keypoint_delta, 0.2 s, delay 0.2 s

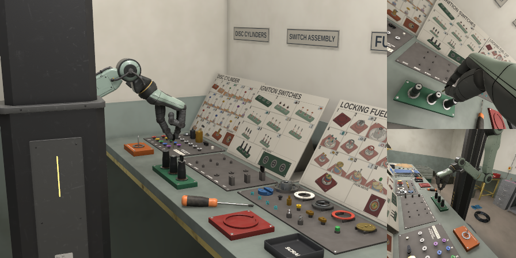R -69 377 1601, 8 100 2, 96 -8 25, 0, tips 20 47 148, 24 64 150, 8 54 76, -13 51 67. Base. Camera 1347, 0 22 98, 100 1 0

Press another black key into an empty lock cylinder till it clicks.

R499515503502499495502499495t505523491i502477489m500499501r500500500 B500500500
